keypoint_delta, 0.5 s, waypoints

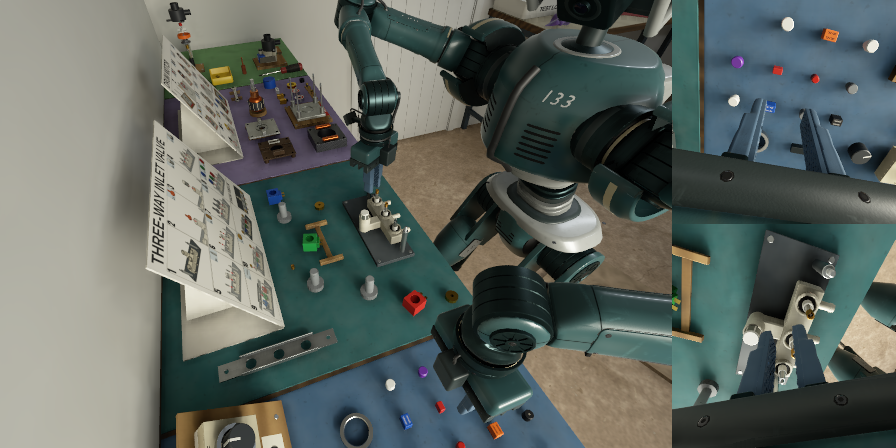R 71 502 621, 0 100 0, 65 0 76, 18. L 149 485 162, 0 100 0, 33 0 -94, 34. Base. Camera 617, -2 71 70, 100 3 0

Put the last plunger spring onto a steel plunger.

R350548372485501518518501482 L500500500 B500500500
